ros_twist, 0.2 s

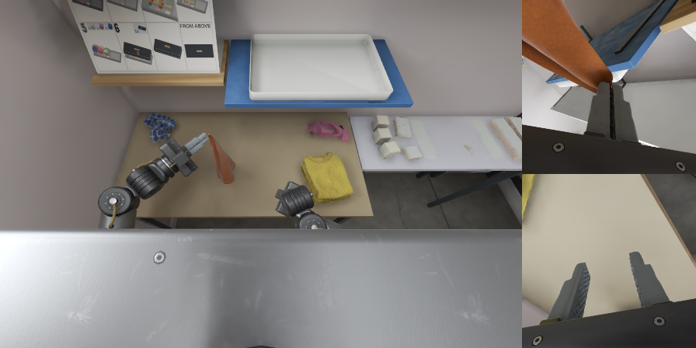R 370 -88 883, 37 7 -92, -85 43 -31, 44. L 485 178 1110, 71 -70 3, 44 48 76, 2. Base. Head 0 64. Camera 112 0 1617, 44 0 -90, 0 -100 0

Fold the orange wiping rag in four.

right_twist: {linear: {x: 0.000, y: 0.000, z: 0.000}, angular: {x: 0.00, y: 0.00, z: 0.00}}
right_gripper: {position: 0.044}
left_twist: {linear: {x: 0.000, y: 0.000, z: 0.000}, angular: {x: 0.00, y: 0.00, z: 0.00}}
left_gripper: {position: 0.000}
cmd_vel: {linear: {x: 0.000, y: 0.000}, angular: {z: 0.00}}
head: {pan: 0.00, tilt: 0.00}
